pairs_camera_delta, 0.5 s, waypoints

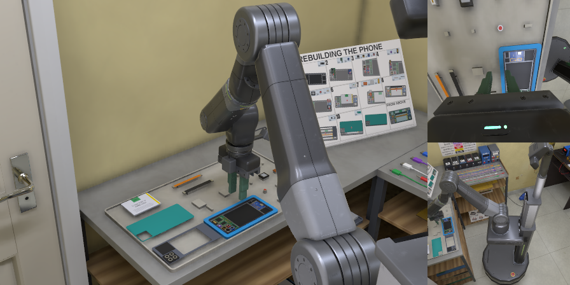R 63 129 1475, -1 88 48, 65 37 -67, 29. Base. Camera 866, 1 -88 -48

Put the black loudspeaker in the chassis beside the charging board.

position x=+82 y=-54 z=+113 rotation rx=+0.2 ry=+0.1 rz=-0.1 | base forward=+0 left=+0 turn_left=+0.0
